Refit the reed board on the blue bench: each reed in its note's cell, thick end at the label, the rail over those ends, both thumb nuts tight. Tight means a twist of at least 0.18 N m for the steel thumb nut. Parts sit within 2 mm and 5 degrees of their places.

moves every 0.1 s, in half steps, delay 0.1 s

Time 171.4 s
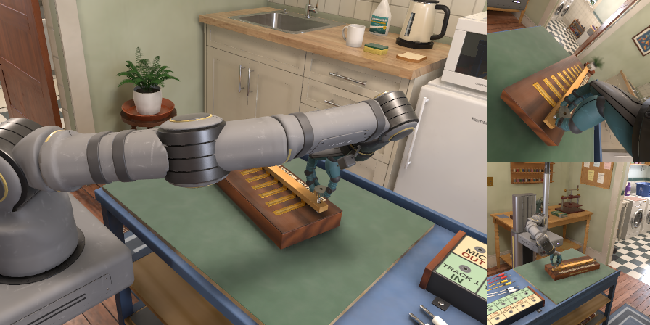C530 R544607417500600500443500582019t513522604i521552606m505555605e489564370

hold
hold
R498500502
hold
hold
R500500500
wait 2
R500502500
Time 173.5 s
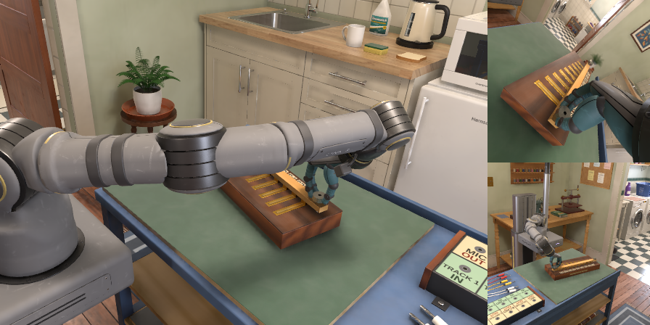C530 R544611417499600500451500587019t513522604i521552606m505554605e489565369

R504502500500640498500i498489496e435428372
R502502500502648500500
R502504500502648500500
R502506500502648500500
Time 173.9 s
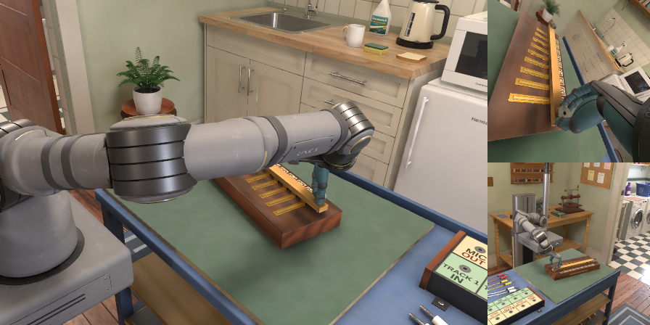C530 R545611417499600498535502594019t513521605i521551605m506554605e477549347

R500510500500644500500
R500508498500638498500
R502504496500632498500
R505494492502632496500t503516495i498493497m499493497e444438669
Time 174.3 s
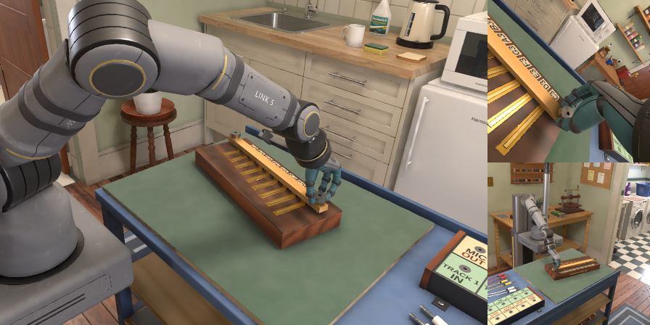C530 R544612418498600498591503542017t512523604i521549604m506555606e466524369

R507490493502638496500e465476637
R507490493499644494500e491506608
R505492492496650496500
R503494488494652495500t503514496i498492498m499488495
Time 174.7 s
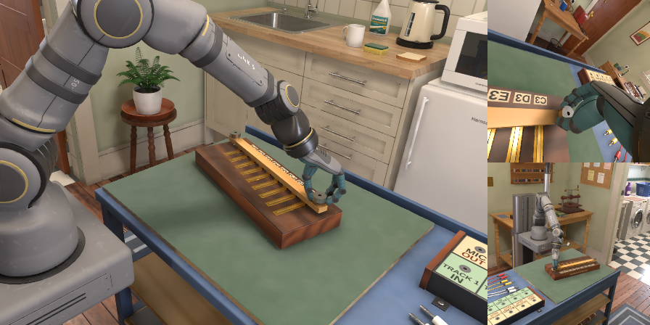C530 R545612417498600501594502466018t513523604i520550604m505555605e463523389

R501494492496650498500t501515496m499492497
R499494494496650500500
R496494496498650500500t499517495m500495498
R494496497498632500500t500511498i499496499m500497499
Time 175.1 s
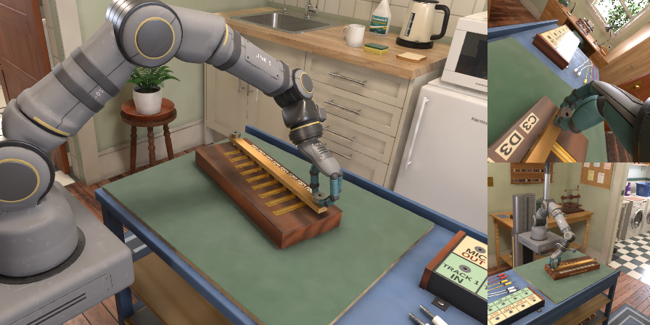C530 R546612416500600501536501407018t514521605i520549605m505553605e471536400

R492496497498592502500t501502500i500499500m500499500
R494496499498550502500t501499500i500501500m500500499
R496496500500520502500t501499500i500502500m500501500
Rt500499499i500502499m500502499
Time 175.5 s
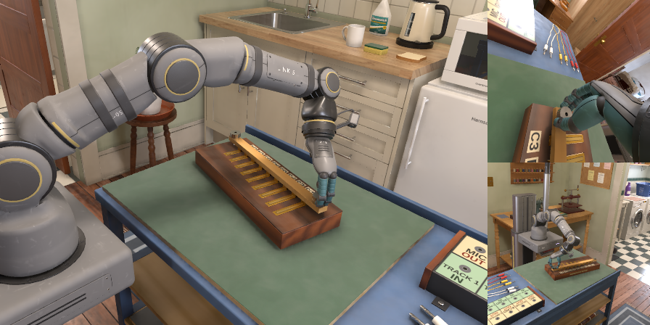C530 R545611416500600500496500400021t515519605i520552605m505554605e477547404

R498500500t500498500i500502500m500503500
Rt499493500i500510500m500507500
Rt499495500i500512500
Rt499498500i500508500
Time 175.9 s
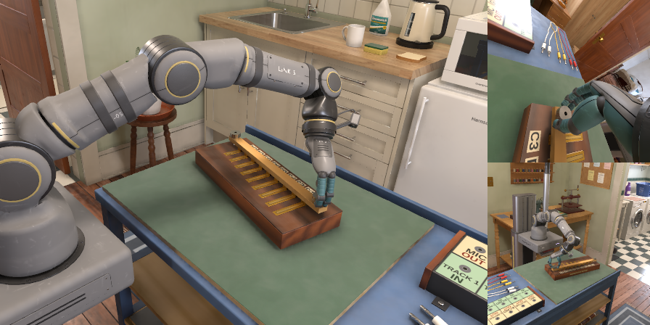C530 R545611416499600500495500400033t514515605i520560605m505560605e477548404

Rt499501500m500502500
R500498500500486500500
R502496502500446500500e476442481
R502496504500402500500
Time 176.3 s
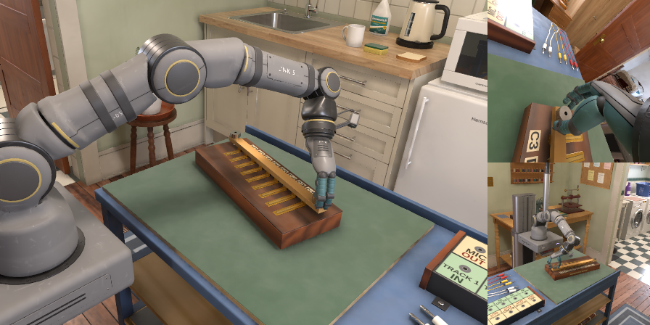C530 R545611416499600500499500400035t513515605i520563605m505562605e477547404

R500496504502370500500
R498496502502358500500
R496498502502354500500
R496500502500354500500
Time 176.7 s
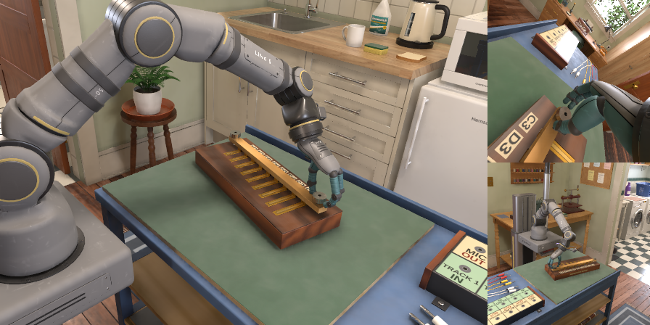C530 R545611416499600500563501422035t513515605i520563605m505562605e469531398

R496500502500354500500e458446423
R496502502502356500500
R496502500502364500500
R498502500502372500500
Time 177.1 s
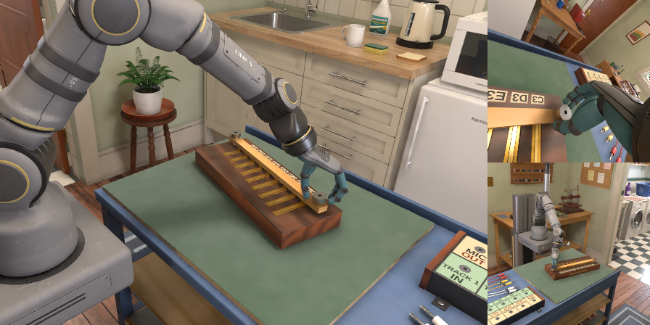C530 R544611417498600499600502503035t513515605i520563605m505562605e461521383

R502502500502374500500
R504498500504372500500e563598306
R508490499506368499500
R509482495508362499500t499502499
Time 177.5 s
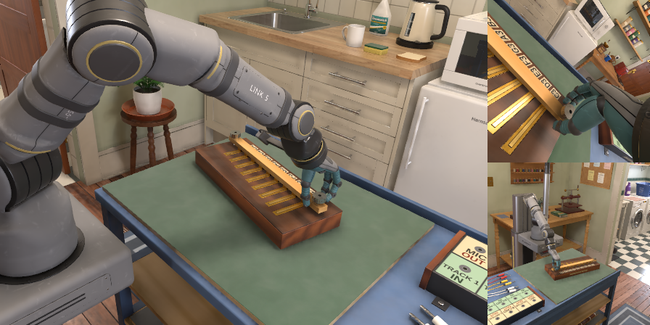C530 R543613417498600497573504569035t513515605i520563605m505562605e470532357

R509484493508358501500t499507499i500495500m500496500
R505492494506356503500t499506500
R502500496506356503500t500504500i500495500m500496500
R500504498504356502500t500503500i500495500m500496500
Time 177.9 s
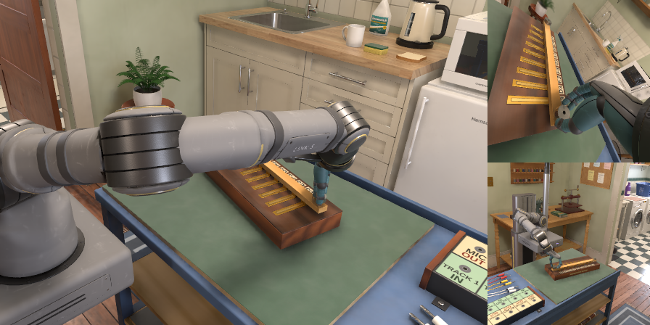C530 R545610416500600498512502599026t512521604i520559605m505559605e478552347

R498504500504382502500t500504500i500495500m500496500
R496502502502424502500i500499500m500496500
Rt500499500m500495500
Rt500505499i499496499m500499500
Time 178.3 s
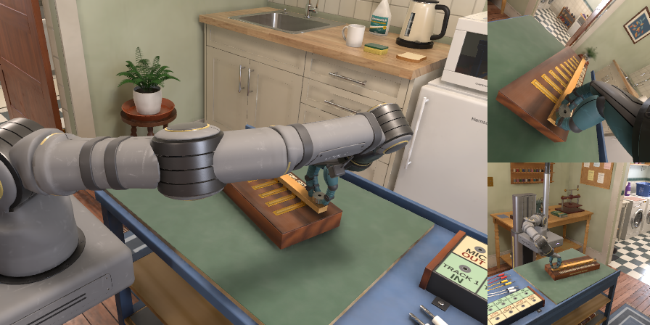C530 R545611416499600501452499588021t513522605i521557606m505555605e488564364

R500500500498522500500t501512497i499492498m500497498
R500502498498566500500t502517495i499491498m500495497e473478413
R500502498498606500500m500494497
R498500500500630498500t502516495i498491498m500493498
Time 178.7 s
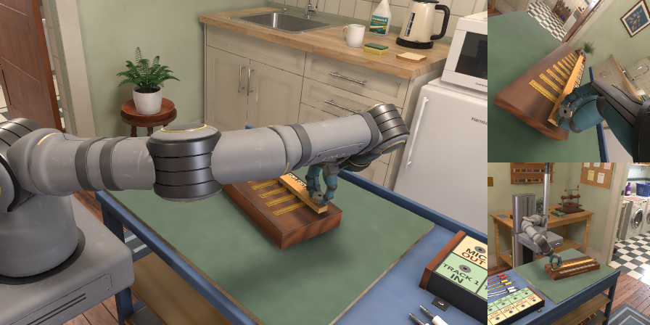C530 R545611416500600499476501597019t512524604i521556605m505555605e485561356

R498500502500638498500i498490497
R498500502502640498500
R498504504502640500500
R498506502502640500500
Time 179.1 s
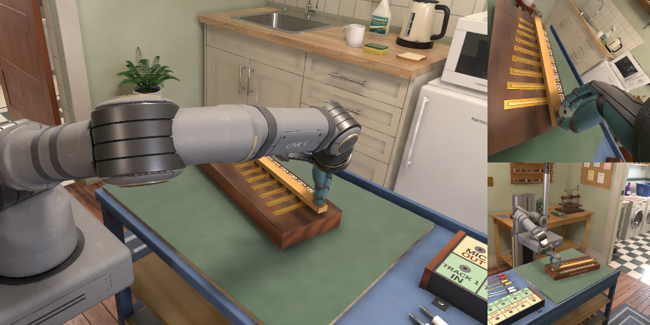C530 R545611416500600498542501591018t511524604i521555605m505554605e477549346

R498506502500636500500e431352660
R500502500500628500500t506516495i498493498
R500500500502624498500
R502498500502628498500
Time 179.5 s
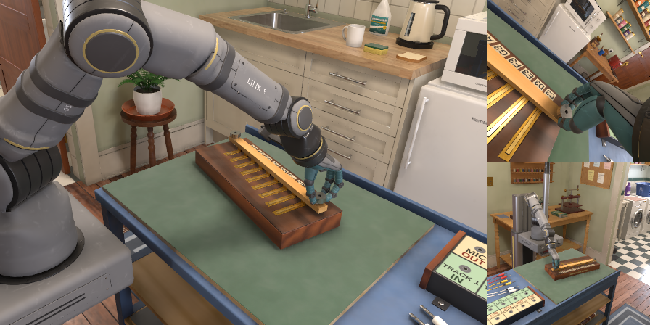C530 R544611416498600499595502530018t511524604i520555605m505555605e464522374

R502498500500634496500
R504498502498638498500
R504500502496640498500i499490498
R504500502496642500500e547562571
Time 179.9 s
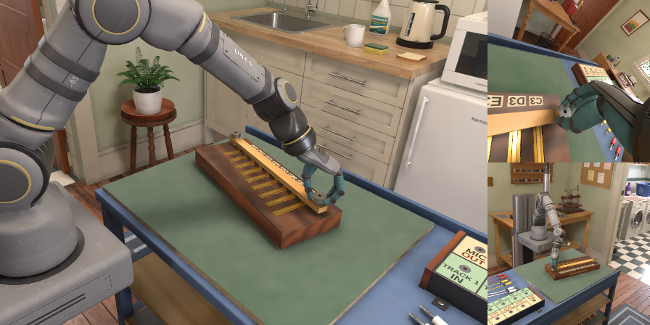C530 R544611416499600502590502456019t513523604i520555605m505553605e462523391

R502500502496642500500
R502500502496640502500
R502502502496630502500t503512497i499495499m500497499
R500502502498596502500t501504500i500499500m500499500
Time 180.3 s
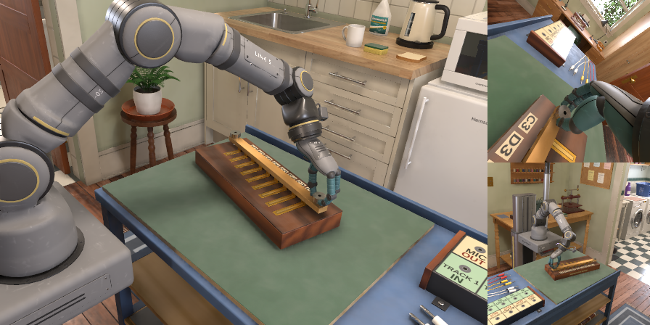C530 R545611416500600501533501405019t511522604i520553605m505553605e471536401

R500502502498558502500t501500500i500501500m500501500
Rt502499500i500502500
Rt502499500i500503500m500502500
Rt502498500i500503500m500502500
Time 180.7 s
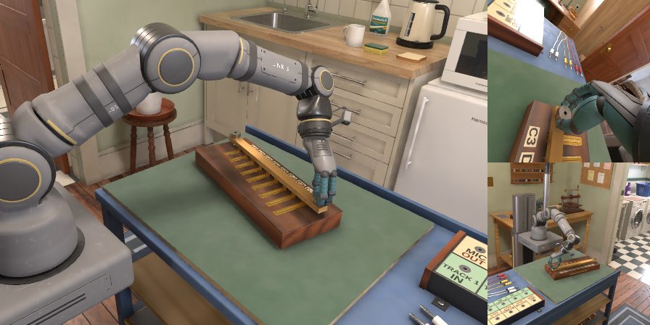C530 R545611416500600500508500400023t510520604i521555606m505555605e475543404

Rt502494500i500507500m500507500
R500500500500500500500m500507500
Rt501497500
hold
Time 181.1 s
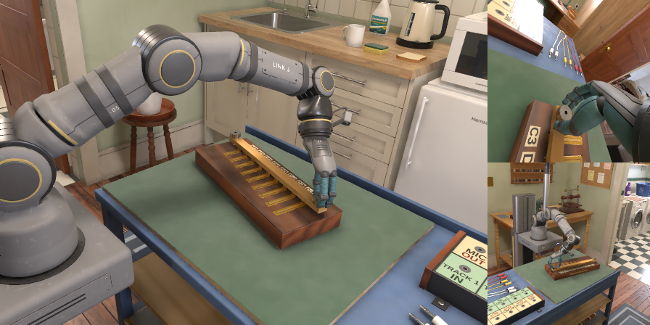C530 R545611416500600500508500400035t512515604i521562606m505562605e475544404

R500498500500472500500t500501500
R500498500500430500500
R500496500502390500500e448404456
R498496500502368500500
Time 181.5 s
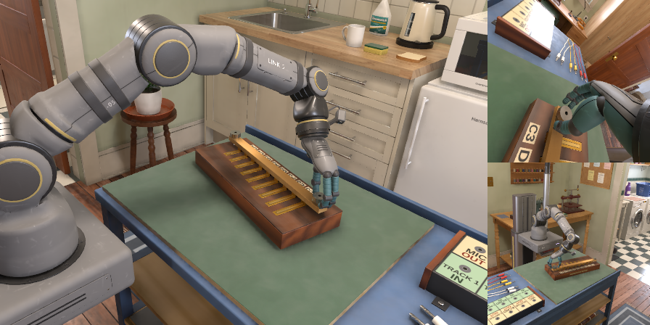C530 R545611416500600500536500407035t513516604i521562606m505563605e471536401

R498498500500360500500m501500500
R496500502500358500500
R496500502500360500500
R496500502502360502500
